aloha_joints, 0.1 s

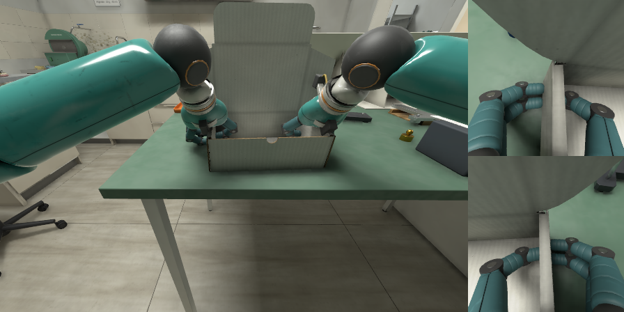R joints 49 39 -38 100 25 -75 139, 600 -171 17, 66 4 -75, 6 -100 0, 4, tips 0 -10 128, 12 12 129, -12 12 129. L joints 54 21 -40 92 17 -83 148, 595 53 12, 62 -6 -78, 4 -99 11, 5, tips 0 12 128, 12 -10 130, -12 -11 130. Torso joints 476. Base. Head 0 32. Camera 196 1 202, 85 0 -52, 0 -100 0
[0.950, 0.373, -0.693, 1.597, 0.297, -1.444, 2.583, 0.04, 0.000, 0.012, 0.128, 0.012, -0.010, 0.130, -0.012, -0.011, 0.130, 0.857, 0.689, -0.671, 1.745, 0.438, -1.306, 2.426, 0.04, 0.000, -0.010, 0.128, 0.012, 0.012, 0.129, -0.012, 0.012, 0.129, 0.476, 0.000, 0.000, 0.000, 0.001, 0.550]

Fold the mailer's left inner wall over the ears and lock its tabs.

[0.982, 0.352, -0.734, 1.576, 0.242, -1.489, 2.584, 0.00, 0.000, 0.003, 0.122, 0.012, 0.000, 0.125, -0.012, 0.001, 0.124, 0.838, 0.682, -0.683, 1.729, 0.409, -1.276, 2.436, 0.00, 0.000, -0.001, 0.123, 0.012, 0.003, 0.126, -0.012, 0.003, 0.126, 0.475, 0.000, 0.000, 0.000, 0.001, 0.550]
